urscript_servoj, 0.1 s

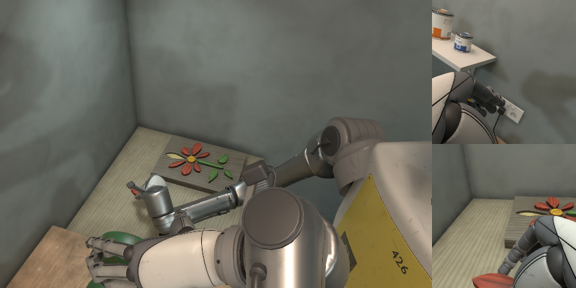R joints 9 27 -18 84 -20 -92 149, 563 -527 74, 52 -29 -81, -50 -87 -1, 14, tips 15 28 134, 17 69 135, 7 47 72, -11 44 64. L joints 96 52 -49 129 -120 89 -40, 512 -23 629, 34 -72 -60, -91 -42 0, 104, tips 9 10 133, 25 -112 135, 6 -113 135, -11 -113 131. Torso joints 886. Camera 475 233 1039, -15 -71 -69, -99 13 9
servoj([0.1570, 0.4751, -0.3145, 1.4744, -0.3563, -1.6120, 2.6084]) # right
rq_move(221) # right
set_thumb([0.015, 0.028, 0.134]) # right
set_index([0.017, 0.069, 0.135]) # right
set_middle([0.007, 0.047, 0.072]) # right
set_ring([-0.011, 0.044, 0.064]) # right
servoj([1.6676, 0.9157, -0.8536, 2.2439, -2.0888, 1.5483, -0.6943]) # left
rq_move(0) # left
set_thumb([0.009, 0.010, 0.133]) # left
set_index([0.025, -0.112, 0.135]) # left
set_middle([0.006, -0.113, 0.135]) # left
set_ring([-0.011, -0.113, 0.131]) # left
set_torso([0.886])

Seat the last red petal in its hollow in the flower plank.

servoj([0.0985, 0.5300, -0.2659, 1.5485, -0.3354, -1.5940, 2.5666]) # right
rq_move(254) # right
set_thumb([0.016, 0.039, 0.131]) # right
set_index([0.019, 0.059, 0.132]) # right
set_middle([0.007, 0.047, 0.071]) # right
set_ring([-0.011, 0.045, 0.062]) # right
servoj([1.6694, 0.9148, -0.8534, 2.2432, -2.0876, 1.5498, -0.6941]) # left
